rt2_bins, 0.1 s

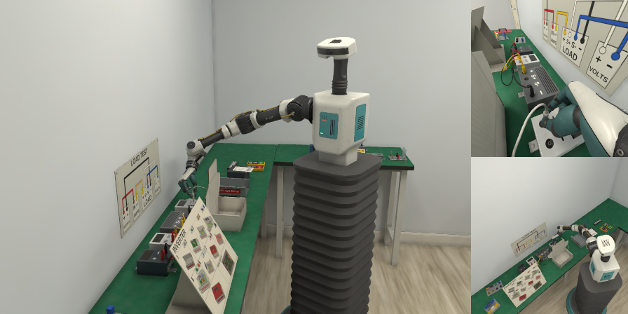R 326 -591 116, 10 55 -83, 99 -16 2, 1, tips 14 35 124, 16 57 126, 6 45 63, -10 43 57, -22 42 52. Base. Camera 1685 870 920, -72 -63 -30, -65 76 -1

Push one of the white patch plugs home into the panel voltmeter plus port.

0 128 130 126 128 128 128 255 128 128 128 128 128 128 128 128 128 128 128 128 128 128 128 128 128 128
